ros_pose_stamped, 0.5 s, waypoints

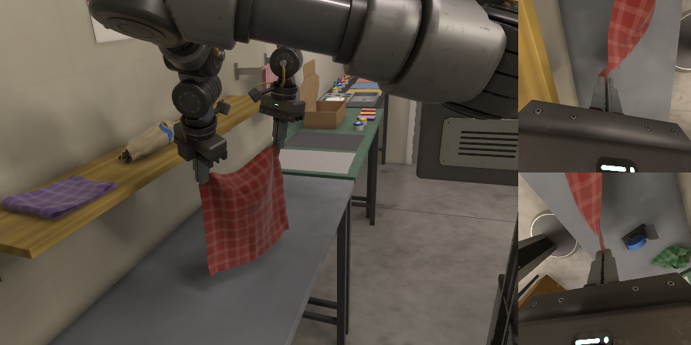R 470 -128 320, 14 4 -99, 93 -35 12, 2. L 560 111 319, 25 -26 -93, -90 30 -33, 2. Base. Camera 128 759 637, 38 -84 -38, -92 -38 -8
right_pose: {position: {x: 0.4704, y: -0.1278, z: 0.3203}, orientation: {x: 0.820, y: 0.568, z: 0.070, w: 0.022}}
right_gripper: {position: 0.0019}
left_pose: {position: {x: 0.5604, y: 0.1112, z: 0.3193}, orientation: {x: -0.562, y: 0.807, z: -0.182, w: 0.031}}
left_gripper: {position: 0.0018}
base: {forward: 0.0000, left: 0.0000, turn_left: 0.000}

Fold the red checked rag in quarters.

right_pose: {position: {x: 0.5056, y: -0.1410, z: 0.2945}, orientation: {x: 0.822, y: 0.565, z: 0.070, w: 0.014}}
right_gripper: {position: 0.0000}
left_pose: {position: {x: 0.6002, y: 0.1133, z: 0.2933}, orientation: {x: -0.541, y: 0.805, z: -0.216, w: 0.112}}
left_gripper: {position: 0.0001}
base: {forward: 0.0000, left: 0.0000, turn_left: -0.001}
